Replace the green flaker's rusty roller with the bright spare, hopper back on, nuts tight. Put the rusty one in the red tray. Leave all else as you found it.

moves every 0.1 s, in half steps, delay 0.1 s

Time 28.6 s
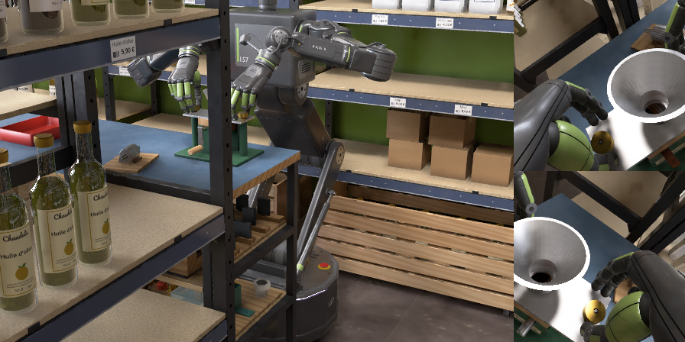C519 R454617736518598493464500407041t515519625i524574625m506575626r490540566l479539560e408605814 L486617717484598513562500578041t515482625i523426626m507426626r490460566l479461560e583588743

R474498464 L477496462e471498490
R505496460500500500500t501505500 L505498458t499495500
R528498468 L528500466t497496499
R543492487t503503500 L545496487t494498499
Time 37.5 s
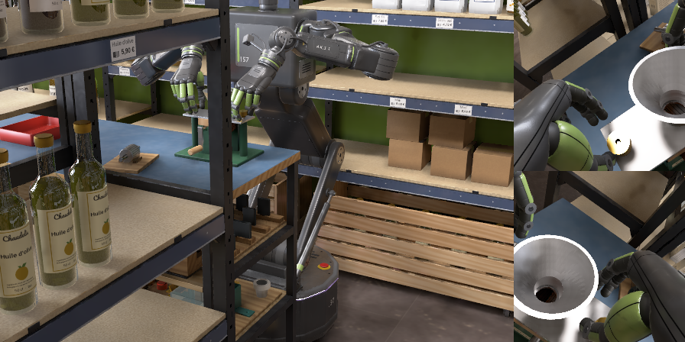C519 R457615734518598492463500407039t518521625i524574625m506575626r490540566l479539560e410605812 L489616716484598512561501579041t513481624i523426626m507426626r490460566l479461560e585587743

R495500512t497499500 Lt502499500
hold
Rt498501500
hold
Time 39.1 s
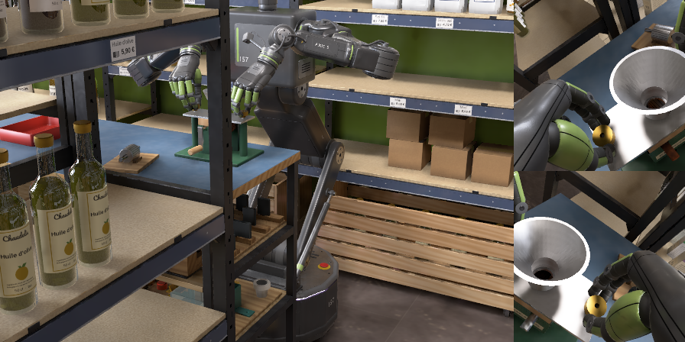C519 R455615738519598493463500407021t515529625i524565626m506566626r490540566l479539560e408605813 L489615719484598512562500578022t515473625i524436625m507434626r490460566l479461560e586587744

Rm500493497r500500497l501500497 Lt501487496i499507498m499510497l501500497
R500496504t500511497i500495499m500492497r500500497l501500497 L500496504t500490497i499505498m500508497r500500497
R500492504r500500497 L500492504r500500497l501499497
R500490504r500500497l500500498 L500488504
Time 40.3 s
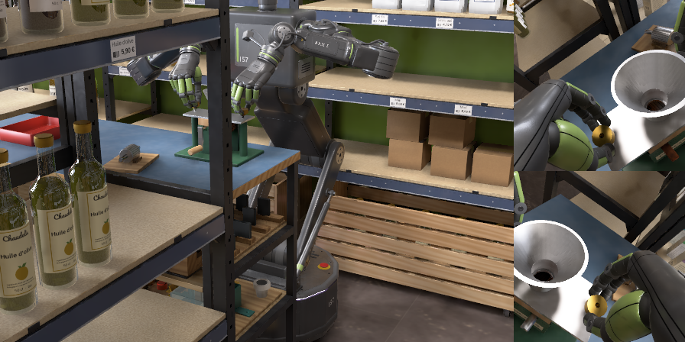C519 R455612738519598493463500407020t516530624i523564625m506566625r490541557l479541552e408603813 L489612719484598512562500578019t515471624i524438625m506436626r490459557l479459551e586586744

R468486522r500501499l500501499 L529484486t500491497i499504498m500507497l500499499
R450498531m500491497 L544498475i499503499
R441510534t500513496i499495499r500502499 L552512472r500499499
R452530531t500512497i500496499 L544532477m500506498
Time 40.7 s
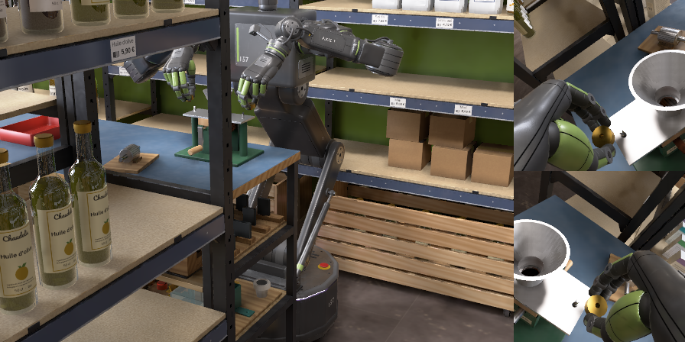C519 R447610743518598492463500407020t515530624i523564625m506566625r490542556l478542551e402604819 L497610714484598512562500578020t515472624i523439625m506437625r490458556l478458551e592586747

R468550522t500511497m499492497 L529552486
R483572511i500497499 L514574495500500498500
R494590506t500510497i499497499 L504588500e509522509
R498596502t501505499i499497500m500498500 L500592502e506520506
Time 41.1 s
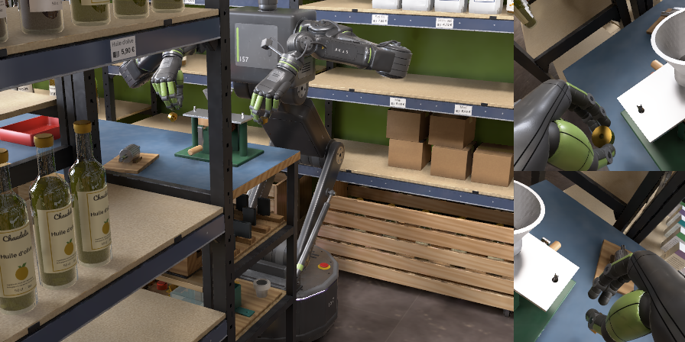C519 R441623747518598492463500407005t515540621i523561624m506558623r490543556l478542551e399613828 L502624711485598513562500578020t515472624i523438625m506436625r490457556l478458550e597590750

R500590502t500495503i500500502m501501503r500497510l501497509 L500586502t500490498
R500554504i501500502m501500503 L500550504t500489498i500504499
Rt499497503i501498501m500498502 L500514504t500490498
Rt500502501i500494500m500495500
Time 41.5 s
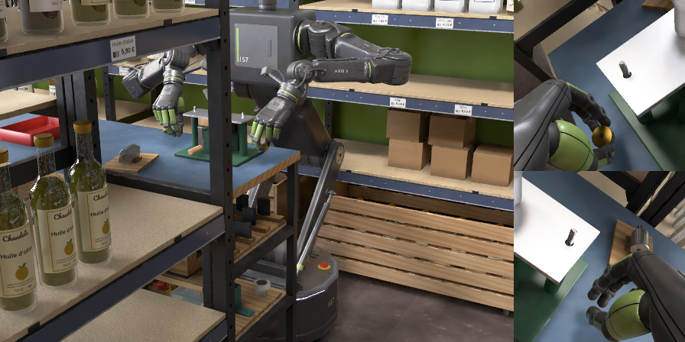C519 R441638747519598493463500407008t515536624i524560626m506558625r490540565l479539559e400619832 L502638711485598513562500578020t515472624i524438625m506436626r490457556l478458550e598593751

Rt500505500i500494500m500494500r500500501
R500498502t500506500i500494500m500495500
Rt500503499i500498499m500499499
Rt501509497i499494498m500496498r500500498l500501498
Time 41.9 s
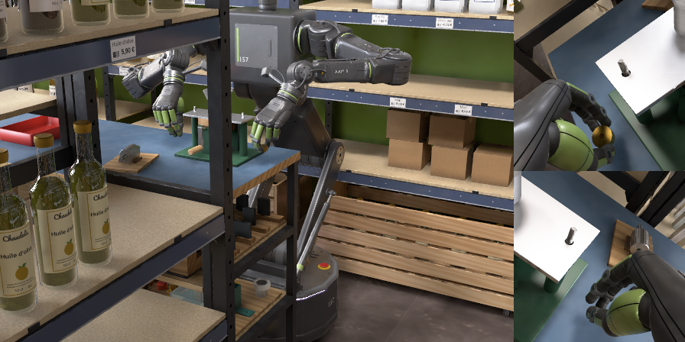C519 R441638747518598493463500407000t515541625i524553626m506552626r490540566l479539560e400619832 L503638711485598512562500578019t515472624i524439625m506436626r490457556l478458550e598593751

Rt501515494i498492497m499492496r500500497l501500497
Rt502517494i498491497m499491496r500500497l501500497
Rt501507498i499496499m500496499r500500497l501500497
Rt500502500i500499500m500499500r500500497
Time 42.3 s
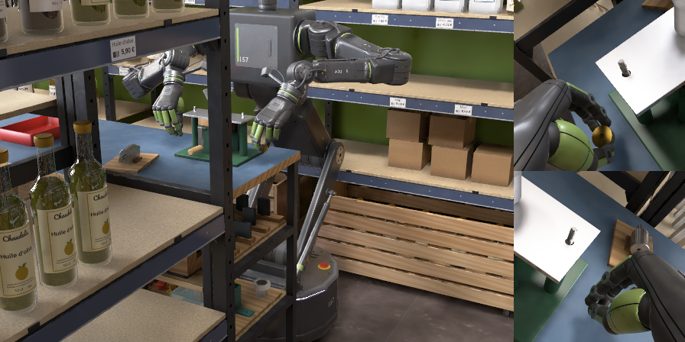C519 R441638747518598493463500407000t515544623i524551625m506550624r490540563l479539557e400619832 L503638711485598512562500578019t515472624i524439625m506436626r490457556l478458550e598593751

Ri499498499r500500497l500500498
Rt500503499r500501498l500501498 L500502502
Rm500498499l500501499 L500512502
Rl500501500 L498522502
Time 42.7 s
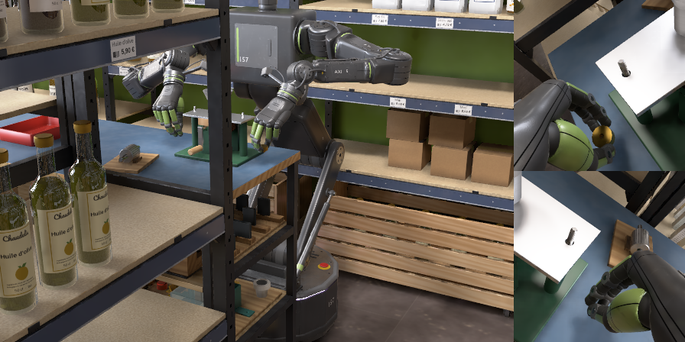C519 R441638747518598493463500407000t515543624i523551625m506551625r490541560l479540554e400619832 L503639711485598512562500578019t515472624i524439625m506436626r490457556l478458550e598593751

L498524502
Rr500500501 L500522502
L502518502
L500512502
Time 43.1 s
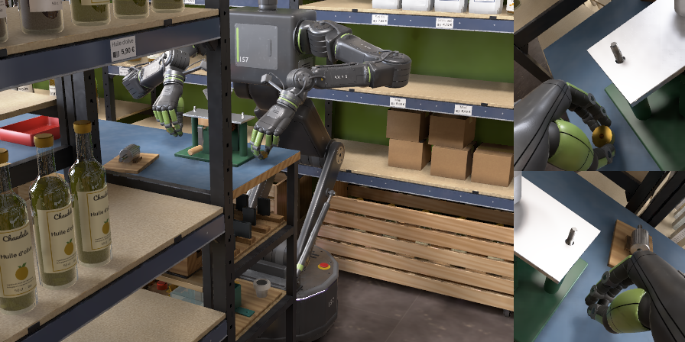C519 R441638747518598493463500407000t515543624i523551625m506551625r490541560l479540554e400619832 L502644711485598513562500578019t515472624i524439625m506436626r490457556l478458550e597595751

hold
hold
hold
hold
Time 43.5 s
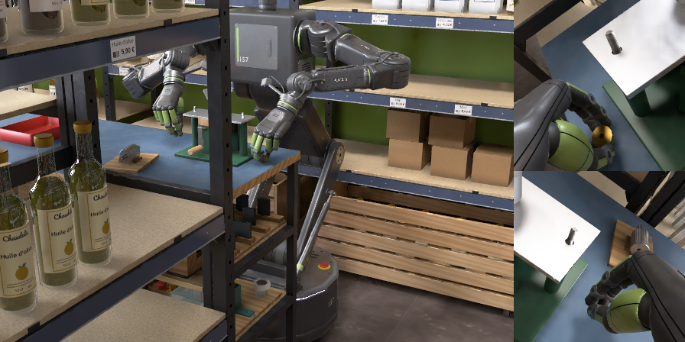C519 R441638747518598493463500407000t515543624i523551625m506551625r490541561l479540554e400619832 L502646711485598512562500578019t515472624i524439625m506436626r490457556l478458550e597595751

hold
L500498502
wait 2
Rt500500499i500501500m500501500l500500501 Lt500495499i499502499m500503499
R498494504t500487501i502513502m500514501r500500502l500500502 L500494502t500501500i500501500m500501500
R494478506t500472501i501525502m501523501r500499505 L500474502t500502500i500498500m500498500
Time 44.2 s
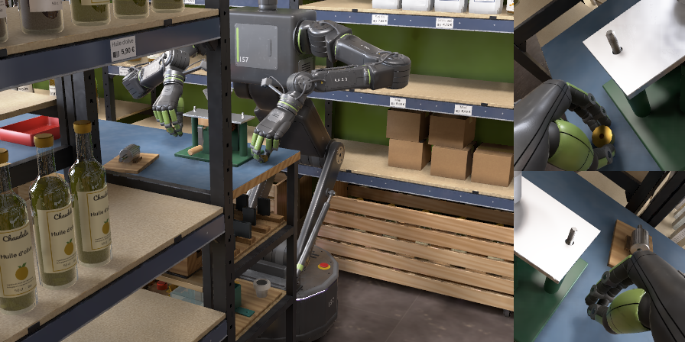C519 R441638747518598493463500407000t515541624i524554626m506554625r490541561l478540555e400619832 L502646711485598513562500578021t515473624i524438625m506436626r490457556l478458550e597595751

R487460509t500469500i500526500m500525500l500500502 L500450502t500504500i500496500m500496500
R473444518i499521498m500521499r500500502l500500502 L500420504t500510500i500487500m500488499r500501502l500501501
R456436527r500500501 L498400504t500521500i500476500m500478499r500502506l500502505
R448434532t500496500 L496388506t500530500i500468500m500469499r500501504l500501504
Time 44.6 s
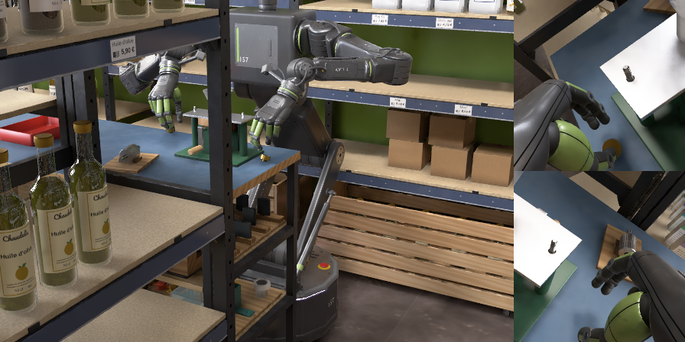C519 R436627750518598492463500407057t515511624i524583625m507582625r490540565l478540558e396614833 L503631711485598512562500579044t515483624i524425625m506424625r490458558l478459552e597591751

R445442534l500499501 L494388506t500526500i500472500m500473500r500503504l501502504
R456456527l501499502 L491388507498498496500r500501505l501501504e479460482
R471470518 L487390509496494494500m500494500l501501504
R485484511 L469406520493490491500
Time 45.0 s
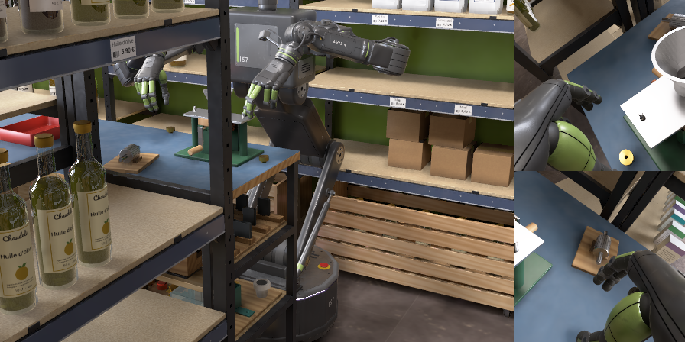C519 R427618755518598492463500407060t515509624i524584625m507584625r491540566l479539560e391610838 L501607712487599510560500580096t515509624i524397625m506397625r490460564l479461558e593583747

L450428531493490487500r500500502l500500502
L427454545491488485500
L410476554489486485500
R500498502 L406492556491488487500
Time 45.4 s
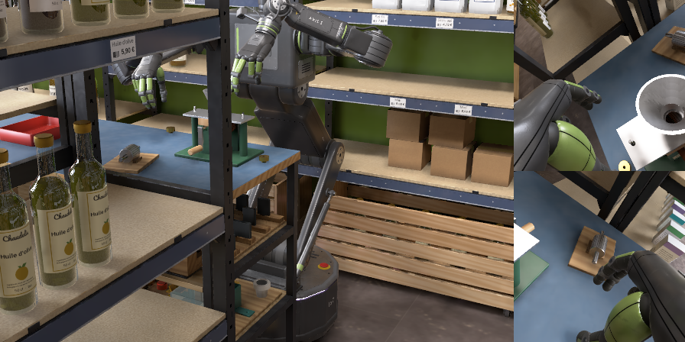C519 R426617756518598493463500407060t515509624i524584625m507584625r491540566l479539560e391609838 L487597720496600503553499585096t515509624i524397625m506397625r490460566l479461560e574576739

L414502550493492491500
L437522538496496496500
L462536525e460506497
L485538513
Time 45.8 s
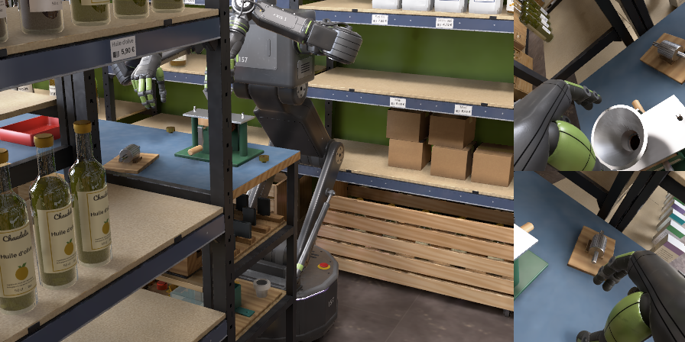C519 R426617756518598492463500407060t515509624i524584625m507584625r491540566l479539560e391609838 L472601728500600500549500587096t515509624i524397625m506397625r490460566l479461560e558575737

L498528506
L500514502
hold
hold
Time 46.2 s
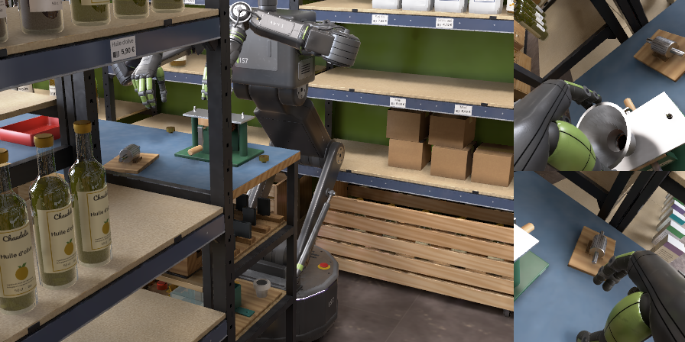C519 R426617756518598492463500407060t515509624i524584625m507584625r491540566l479539560e391609838 L472605729500600500549500587096t515509624i524397625m506397625r490460566l479461560e558577737

L502498502
hold
hold
R502498500 L502498500
R504500500 L504498500
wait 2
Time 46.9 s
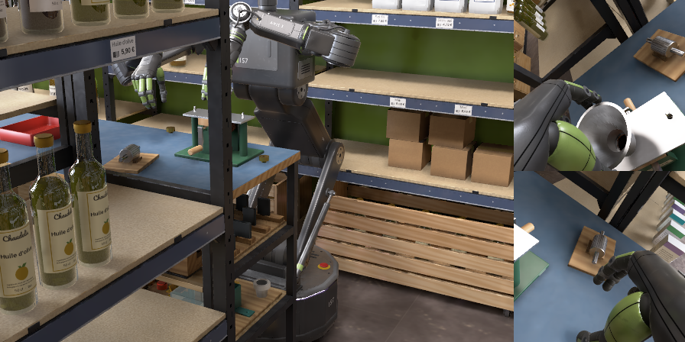C519 R426617755518598492463500407060t515509624i524584625m507584625r491540566l479539560e391610838 L472605729500600500549500587096t515509624i524397625m506397625r490460566l479461560e558577737

hold
Lt500493501i500505500m500505500
hold
Lt500494500i500505500m500505500
Lt500496500i500504500m500505500
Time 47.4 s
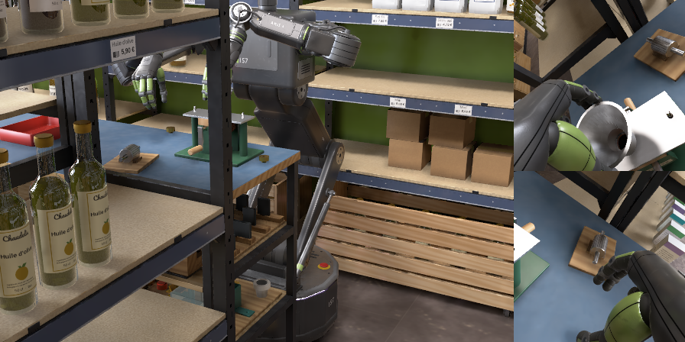C519 R426617755518598492463500407060t515509624i524584625m507584625r491540566l479539560e391610838 L472605729500600500549500587086t515503625i524402625m506402625r490460566l479461560e558577737

Lt500496500i500505500m500505500
Lt500495500m500505500
Li500504500m500505500
Lt500501500i499500500m500505500
